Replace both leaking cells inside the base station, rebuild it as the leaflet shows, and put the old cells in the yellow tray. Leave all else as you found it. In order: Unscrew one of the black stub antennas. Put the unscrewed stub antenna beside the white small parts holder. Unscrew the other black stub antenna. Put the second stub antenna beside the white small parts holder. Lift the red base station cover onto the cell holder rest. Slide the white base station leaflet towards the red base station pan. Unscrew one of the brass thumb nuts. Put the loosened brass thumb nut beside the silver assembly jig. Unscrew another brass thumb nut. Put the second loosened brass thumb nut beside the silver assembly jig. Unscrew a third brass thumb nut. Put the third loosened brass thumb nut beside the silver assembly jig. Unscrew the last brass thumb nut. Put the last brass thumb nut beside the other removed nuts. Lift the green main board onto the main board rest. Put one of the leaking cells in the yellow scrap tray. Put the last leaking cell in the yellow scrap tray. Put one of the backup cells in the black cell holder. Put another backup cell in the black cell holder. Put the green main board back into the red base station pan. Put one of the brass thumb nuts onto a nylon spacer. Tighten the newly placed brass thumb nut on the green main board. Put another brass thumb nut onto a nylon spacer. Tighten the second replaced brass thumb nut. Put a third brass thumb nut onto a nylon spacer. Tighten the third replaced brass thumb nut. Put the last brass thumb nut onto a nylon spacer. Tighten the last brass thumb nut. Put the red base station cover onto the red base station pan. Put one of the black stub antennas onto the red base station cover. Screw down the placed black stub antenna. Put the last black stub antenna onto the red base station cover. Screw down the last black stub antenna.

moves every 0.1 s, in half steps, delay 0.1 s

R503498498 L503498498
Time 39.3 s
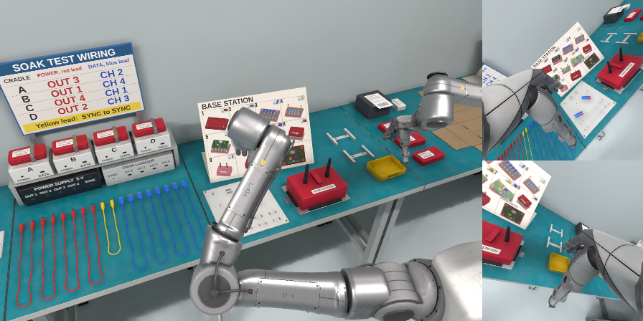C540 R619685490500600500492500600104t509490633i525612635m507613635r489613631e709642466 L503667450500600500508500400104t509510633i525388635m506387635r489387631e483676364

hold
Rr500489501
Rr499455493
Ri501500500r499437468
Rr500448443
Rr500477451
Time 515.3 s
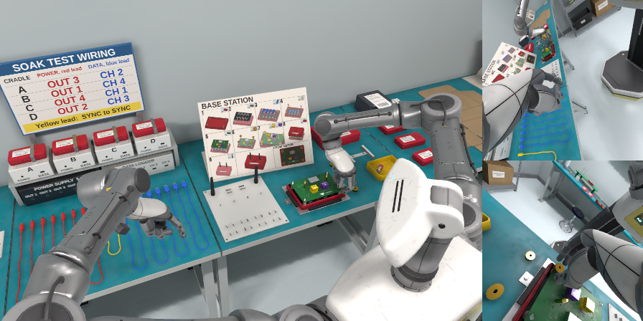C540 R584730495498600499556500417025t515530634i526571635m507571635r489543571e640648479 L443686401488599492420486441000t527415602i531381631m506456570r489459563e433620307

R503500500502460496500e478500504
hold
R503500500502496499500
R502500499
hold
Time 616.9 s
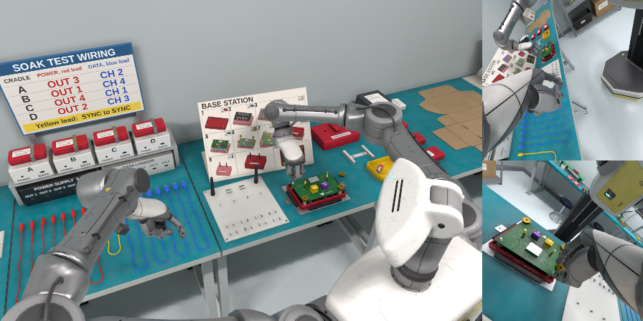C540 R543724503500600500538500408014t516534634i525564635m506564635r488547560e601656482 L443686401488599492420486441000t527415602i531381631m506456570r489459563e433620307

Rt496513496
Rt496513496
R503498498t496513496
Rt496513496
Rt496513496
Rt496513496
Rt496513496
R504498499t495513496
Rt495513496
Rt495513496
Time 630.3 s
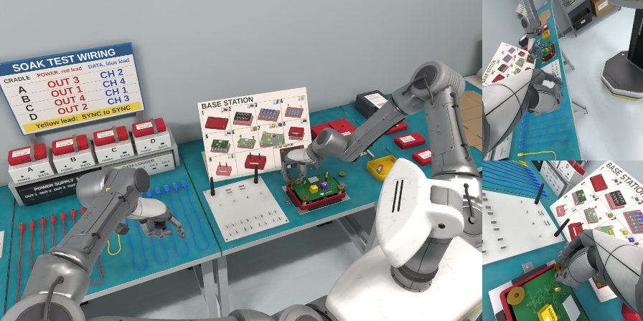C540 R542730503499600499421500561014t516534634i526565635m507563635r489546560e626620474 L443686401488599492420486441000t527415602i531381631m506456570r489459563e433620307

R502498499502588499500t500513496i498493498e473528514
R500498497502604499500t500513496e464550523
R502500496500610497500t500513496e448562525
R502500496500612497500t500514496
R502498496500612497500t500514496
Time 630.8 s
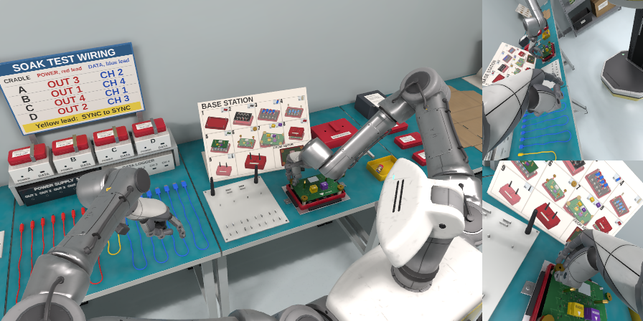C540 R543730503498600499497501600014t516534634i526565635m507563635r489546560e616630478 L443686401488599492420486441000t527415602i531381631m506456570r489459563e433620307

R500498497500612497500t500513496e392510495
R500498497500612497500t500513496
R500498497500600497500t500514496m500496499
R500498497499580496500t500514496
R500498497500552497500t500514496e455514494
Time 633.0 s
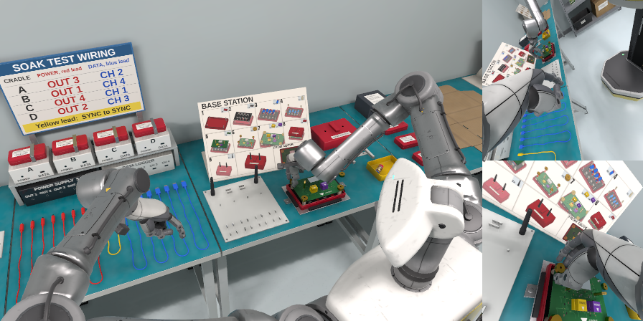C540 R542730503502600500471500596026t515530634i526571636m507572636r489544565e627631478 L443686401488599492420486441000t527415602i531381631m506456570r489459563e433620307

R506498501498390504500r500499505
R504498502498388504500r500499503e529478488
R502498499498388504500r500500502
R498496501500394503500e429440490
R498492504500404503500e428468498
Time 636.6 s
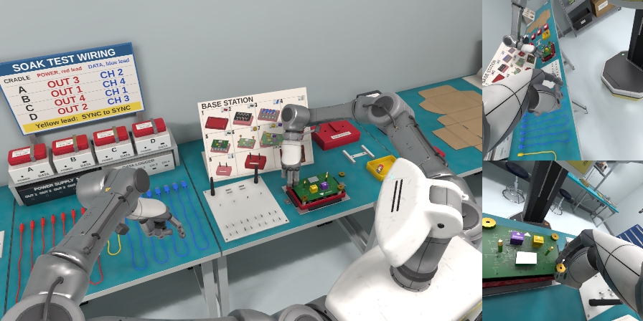C540 R542731503501600501462501407015t516532634i526564635m507564635r489544566e613645482 L443686401488599492420486441000t527415602i531381631m506456570r489459563e433620307

R504498499500614503500t501513496r500501497
R504498499500614503500t501513497m499492497r500501497e589462484
R504498499500612503500t501513497
R503498498501612502500t501513497r500501498
R502498496501612502500t501512497i498493498
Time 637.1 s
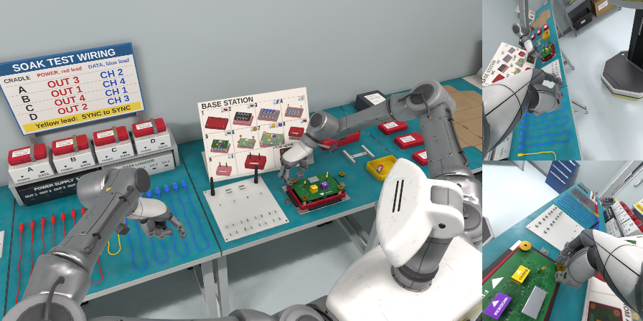C540 R543731503501600499402501483015t516533634i526564635m506564636r489545561e633633478 L443686401488599492420486441000t527415602i531381631m506456570r489459563e433620307

R502496496501610504500t501513496r500501499
R502496496502590503500t501513496e458436482
R503498498503568500500t501513496i499494498e464462490
R507500499502558496500t501514496m500493497e472482496
R504498499502558499500t501513496e477494500
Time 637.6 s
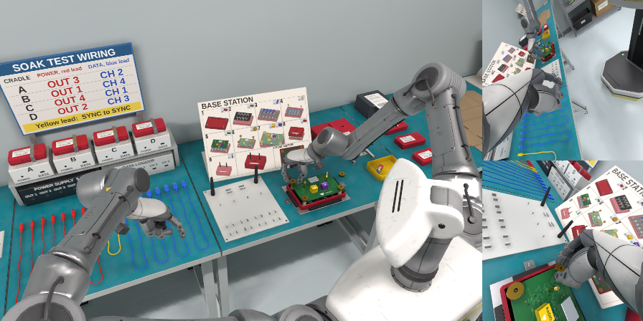C540 R542731503499600499416500554015t516533634i526563635m506564636r489546560e627621474 L443686401488599492420486441000t527415602i531381631m506456570r489459563e433620307

R502498499502576499500t501513496e473514508
R502498499502598499500t501513496e471536518
R503498498502610499500t501513496e461558525
R504498495500612497500t501513496e440554521
R504498495500612497500t501513496
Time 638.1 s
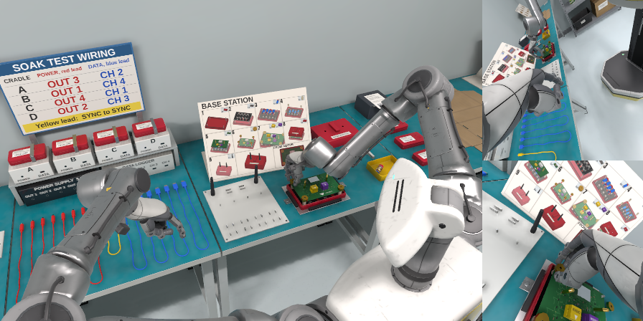C540 R543731503498600499476500597015t516532634i526563635m507564636r489546560e622626477 L443686401488599492420486441000t527415602i531381631m506456570r489459563e433620307

R502498496500612497500t501513497e393514499
R502498496500612497500t501513497
R502498496500610497500t501513496
R502498496499594496500t501513496e423520492
R500498497499572496500t501514496
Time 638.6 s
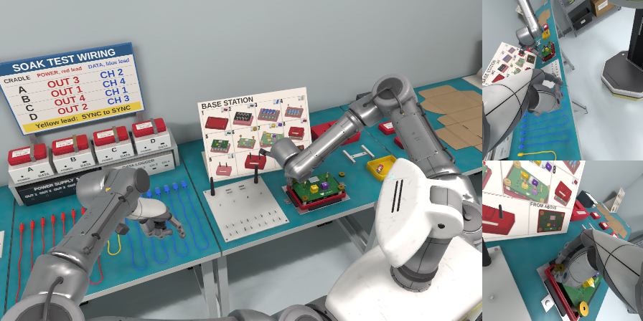C540 R543731503499600500574501567015t516533634i526564635m507564636r489546560e598633477 L443686401488599492420486441000t527415602i531381631m506456570r489459563e433620307

R500496497500540497500t500513496
Rt500513496
R503498498500502500500t500511497i499495498m500494497
Rt500509498i499496499m500495498
Rt500507498i499497499m500496498
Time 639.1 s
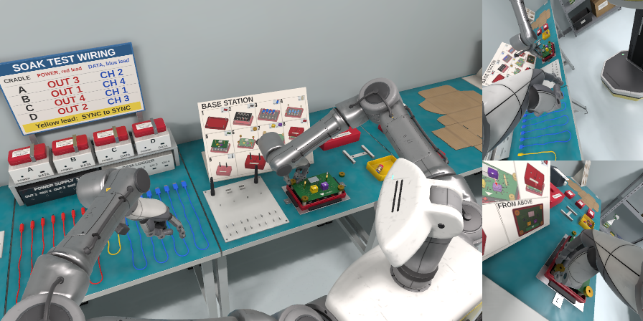C540 R543731503500600500589500546015t516532634i526564635m507564635r489546560e594634477 L443686401488599492420486441000t527415602i531381631m506456570r489459563e433620307

Rt500503499i500498499m500498499
R502498499t500499500i500499500m499500500
R502498499500492500500i500501500
R502498499500480500500m500501500
R503498500500448500500t500499500i500501500
R503498500501414502500t500497500i500502500m500503500e553486507
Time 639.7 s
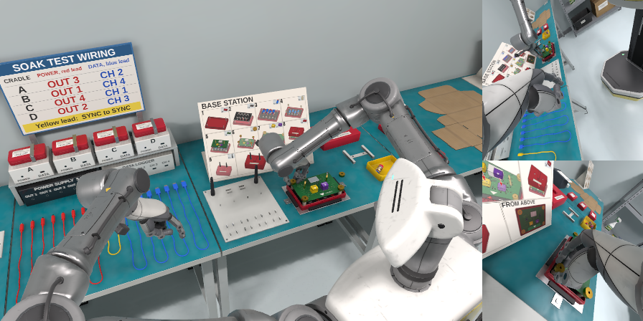C540 R543731503500600500583499556018t515531634i526566636m506566636r489546560e597633477 L443686401488599492420486441000t527415602i531381631m506456570r489459563e433620307

R504498499500394503500t499496500i500503500m500504500
R503498498498390501500t500498500e586488507
R503500498498388501500i500504500m500504500r500498504
R503500498500388503500t500502500r500499506e601504503
R504500499500388503500r500499506
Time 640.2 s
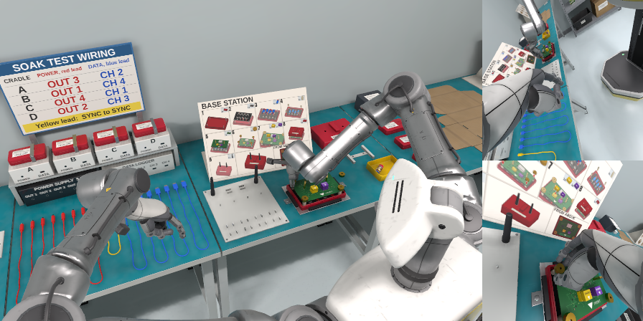C540 R542730503501600500513500599026t515528634i526569636m507570636r489546561e614630478 L443686401488599492420486441000t527415602i531381631m506456570r489459563e433620307

R506500498500388503500r500499506e610528498
R506500498500388503500m500500499r500499505
R506498501498388504500e557498489
R503498500498388504500r500500502e505462486
R500498500498390504500
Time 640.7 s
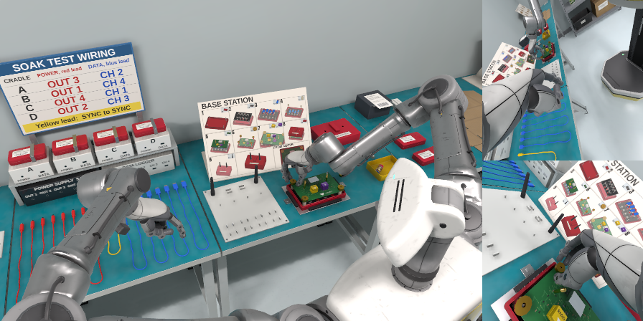C540 R543731503501600500418501557026t515530634i526571636m506572635r489544570e636629476 L443686401488599492420486441000t527415602i531381631m506456570r489459563e433620307

R498494501500402503500e428450492
R500492503500416503500e437480501
R504498499497422500500e455514510
R504500499497412500500e463548521
R504500499497398500500e464576528
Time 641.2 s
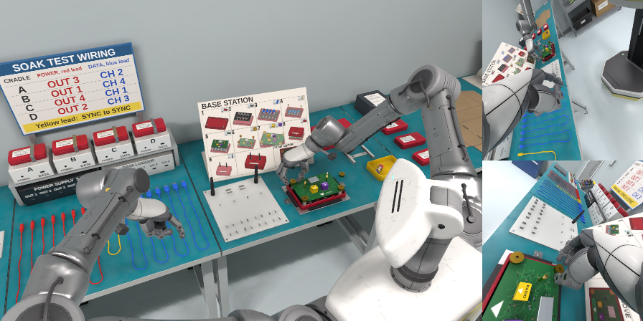C540 R542730502499600501402500478026t515530634i526571636m506572635r489544571e623627477 L443686401488599492420486441000t527415602i531381631m506456570r489459563e433620307

R506500501499390498500e453594531
R506502501498390497500e440600527
R504502502499390496500
R503500500499390496500e398568506
R500496497499388498500
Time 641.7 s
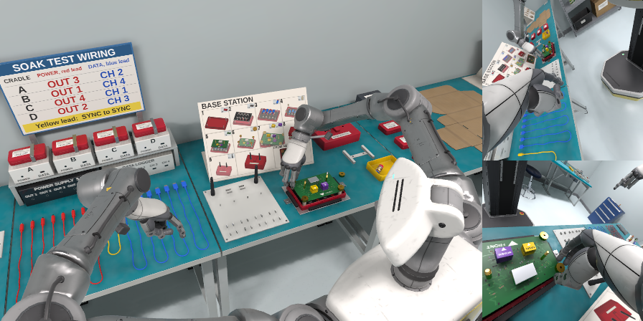C540 R543731503499600501464500407026t515530634i526571636m506572635r489544571e608646482 L443686401488599492420486441000t527415602i531381631m506456570r489459563e433620307

R502500496499392498500
R500498497500416497500
R500498497499444496500
R502498499500470497500
hold
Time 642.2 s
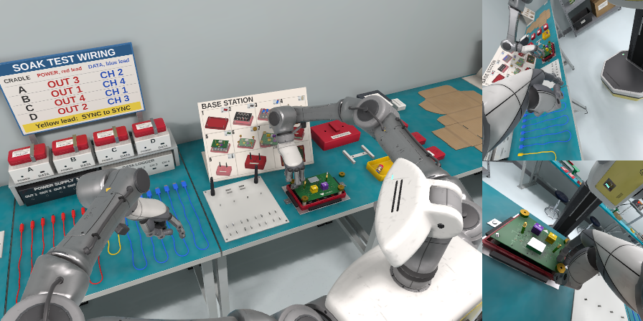C540 R543731503500600499536499407026t515530634i526571636m506572635r489544571e593649480 L443686401488599492420486441000t527415602i531381631m506456570r489459563e433620307

hold
Rt500501500i500498500m500499500
R502498499t501504500i500494500m500496500
hold
R503498498500502500500t501504500i499494499m500496500
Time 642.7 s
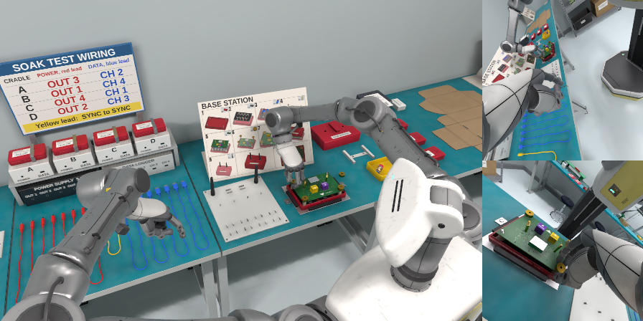C540 R543731503500600500538500408019t516532634i526567636m506569635r489544571e592649479 L443686401488599492420486441000t527415602i531381631m506456570r489459563e433620307

Rt500499500i499494500m500496500
Ri500499500m500496500
Rm500495500
R503498500500504500500t501507499i499497499m500499500
R501498502500514500500t501511498i499494498m500497498r500500497
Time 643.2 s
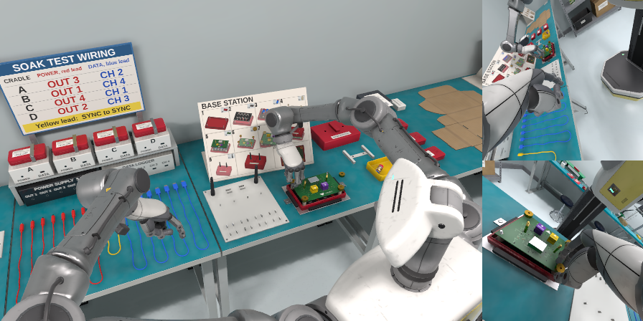C540 R543731503500600500537500407017t515532634i526565636m507565636r489544571e593649479 L443686401488599492420486441000t527415602i531381631m506456570r489459563e433620307

R503500500500526500500t501511497i499494498m500496497
R502500499500544500500t501510498i499493498m500494497r500500497
R502498499501564502500t500509498r500500497
R503498500501586502500t500510498r500500497
R504498499501602502500t501512497i499493498m500493498r500500497e591486510
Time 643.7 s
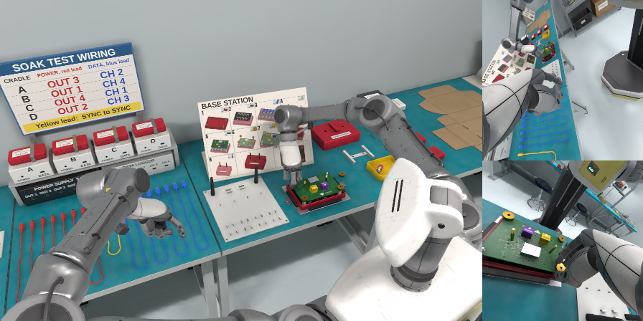C540 R543731503501600500499500400015t516534634i526563636m507566635r489544567e599650481 L443686401488599492420486441000t527415602i531381631m506456570r489459563e433620307

R504498499500610503500t501513496m499492497r500501497
R504498499500614503500t501514496i498492498r500501497
R504498499500614503500t501514496r500501497e599468491
R504498499500612503500t501513496i498492497
R504498499500612503500t500513496r500501498
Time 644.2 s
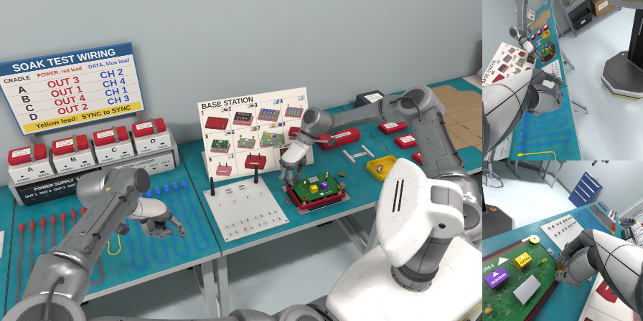C540 R543731503502600500416501446014t516534634i526563636m506566635r489545562e625643481 L443686401488599492420486441000t527415602i531381631m506456570r489459563e433620307

R503498498501612502500t500513496
R502498496501612502500t500513496r500501499
R499498496502608503500t500513496
R500496497502586503500t500513496e450428481
R502496499503562500500t500514496i498494498e463460488
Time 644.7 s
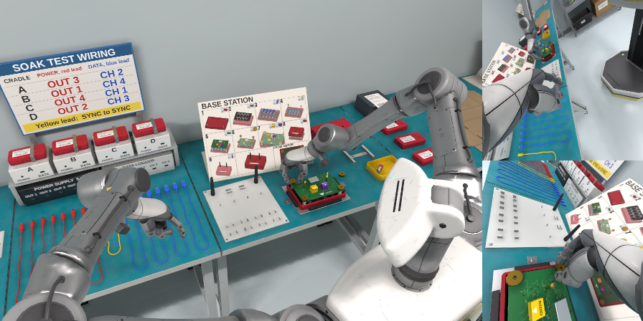C540 R542731503499600499408500540014t516534634i526562635m506565635r489546560e631625475 L443686401488599492420486441000t527415602i531381631m506456570r489459563e433620307

R507500499502550496500t500514496e474482495
R506498498503546498500t500514496
R504498499503554498500t500514496e473496501
R502498499502578499500t500514496i499492497e469514509
R502498499502600499500t500514496m500493497e465536517
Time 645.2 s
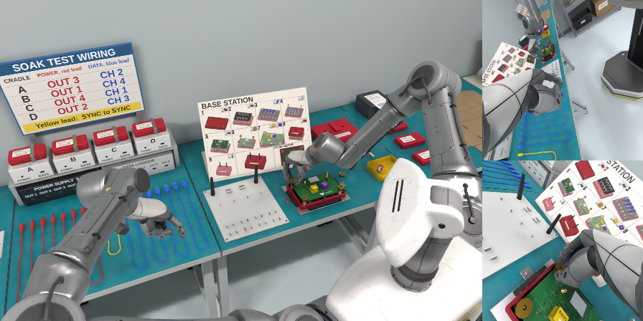C540 R542731503499600499438500579014t516534634i525563636m506565635r489546560e624620474 L443686401488599492420486441000t527415602i531381631m506456570r489459563e433620307

R503498498502608499500t500514496e458558525
R503498498500610497500t499514496i498493498e440556521
R503498498500612497500t499514496m500494498
R503498498500612497500t499514496
R502498496500612497500t499514496e398514493
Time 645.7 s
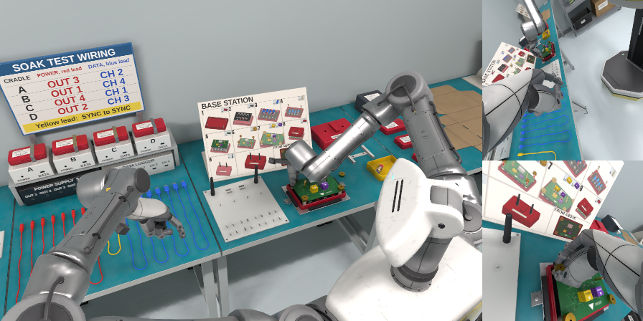C540 R543731503498600500541501591013t516534634i526563636m506564635r489546560e608631478 L443686401488599492420486441000t527415602i531381631m506456570r489459563e433620307

R503498498500606497500t499514496
R502498499500586497500t499514495
R502498499500560497500t499514496
R503498498500530497500t499514496m501495498
Rt499513496m501496498
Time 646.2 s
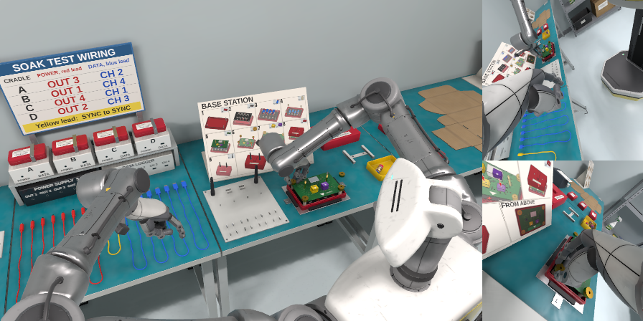C540 R543731503500600500589500546013t516534634i526563636m506564635r489546560e594634477 L443686401488599492420486441000t527415602i531381631m506456570r489459563e433620307

R502498499500500500500t498510497i499494498m500497499
R502498499t498512496m500496498
Rt499508498i499496499m500497499
Rt500502500i499499500m500499500
R502498499500496500500t500499500i499500500m501500500
R502498499500490500500t500499500i499500500m500501500
R502498499500474500500t500499500i500500499e510492500
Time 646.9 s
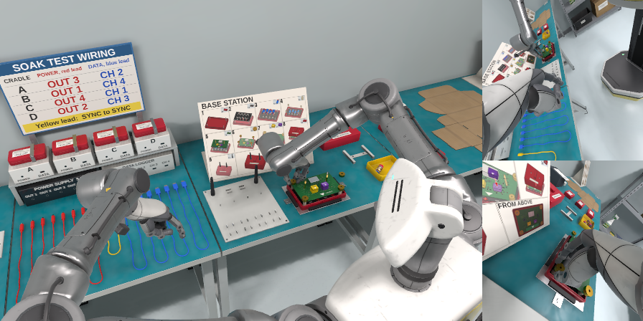C540 R543731503500600500588499548016t516533634i526564636m507566636r489546560e594634477 L443686401488599492420486441000t527415602i531381631m506456570r489459563e433620307

R503498500498438501500t500499500i500501500m500501500
R503498500500406503500t499496499i500503499m500503499e561482506
R504500499501390502500t499495499i499508499m500505499r500498504
R503500498501388502500t499496500m500504500r500497507
R503500498498388501500t500500501i500504500r500498508e600498506
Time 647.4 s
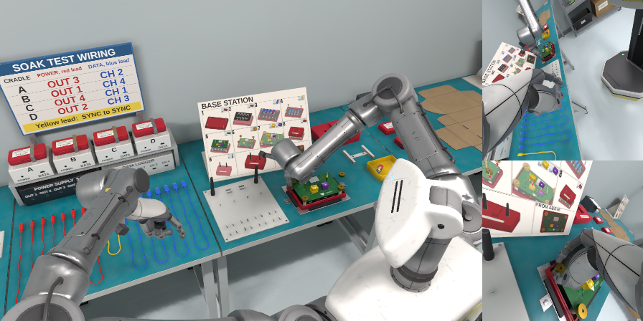C540 R543731503501600500537499593026t515528634i525570635m507571635r489545563e610630478 L443686401488599492420486441000t527415602i531381631m506456570r489459563e433620307

R504498499498388501500r500499506
R503498498500388503500t500502500i500499500r500500504e614520500
R504498499498388504500i500499500
R506500501498388504500
R504498502498388504500e541486488
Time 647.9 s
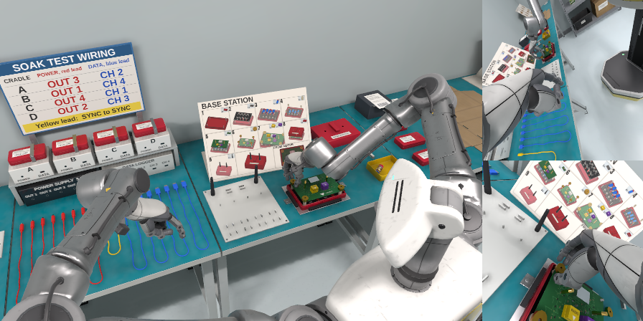C540 R543731503501600500441501581026t515529634i526572635m507572635r489543571e635632477 L443686401488599492420486441000t527415602i531381631m506456570r489459563e433620307

R502498499498388504500
R500496500500390503500
R498494504501396504500e424460496
R500494503500400503500e435500507
R507500499496396498500e450544521
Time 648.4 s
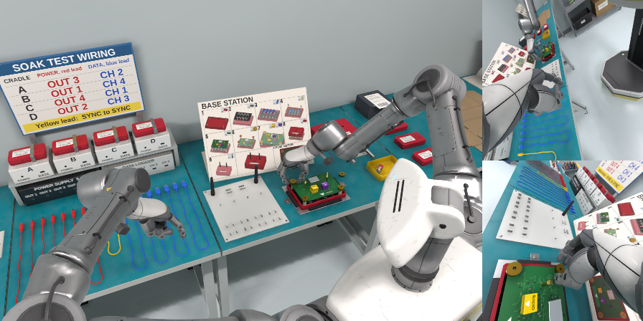C540 R542730503499600501400499497027t515528634i526572635m507572635r489543571e625624475 L443686401488599492420486441000t527415602i531381631m506456570r489459563e433620307

R507500499496392498500t500502500e454572528
R507502499498390497500t500501500e454590528
R504500499499390498500e442600527
R503500500499390498500e426596519
R503500500498390497500
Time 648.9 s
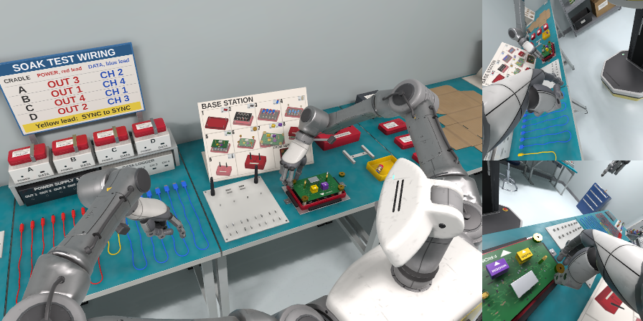C540 R543730503499600501446500416026t515530634i526572635m507572635r489543571e613643481 L443686401488599492420486441000t527415602i531381631m506456570r489459563e433620307

R502500499499390496500
R500498497500392497500
R500498497500414497500
R502498499500442497500
R502500499500470497500
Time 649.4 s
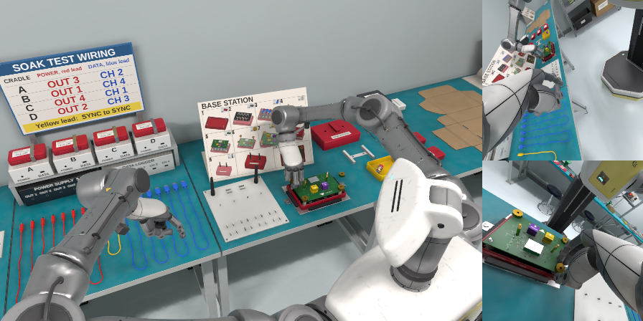C540 R543731503499600500530500405026t515530634i526572635m507572635r489543571e594648480 L443686401488599492420486441000t527415602i531381631m506456570r489459563e433620307

hold
hold
hold
Rt500502500i500499500m500498500
Rt501505500i500496500m500495500
R503498498500502500500i500495500m500495500
